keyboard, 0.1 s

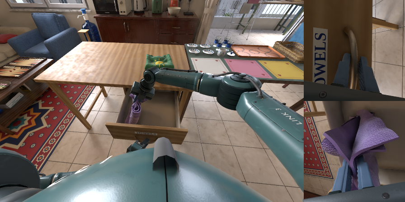R -86 471 421, -42 90 9, 90 43 -5, 11. L -30 603 239, 46 47 75, -23 88 -41, 16. Base. Head 5 48. Camera 1272, 0 74 67, 100 0 0

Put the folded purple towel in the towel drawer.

R> d6 f4 s1 x5 L> x16
